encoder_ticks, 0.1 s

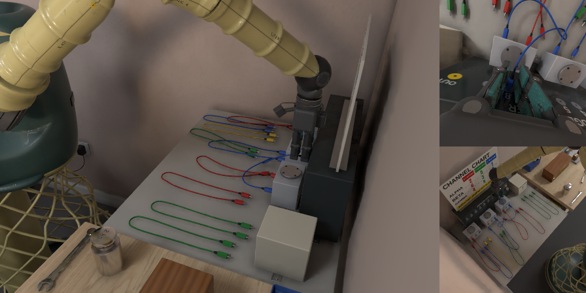R joints 137 25 9 87 -31 -53 45, 824 -400 164, 0 0 -100, 60 80 0, 20. Torso joints 637. Base. Camera 401 -1113 709, 21 81 -55, 97 -26 0
3605,2338,2149,3038,1694,1440,2564,20,637,0,0,2048

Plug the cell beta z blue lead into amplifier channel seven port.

3617,2332,2150,3037,1700,1427,2564,20,637,0,0,2048
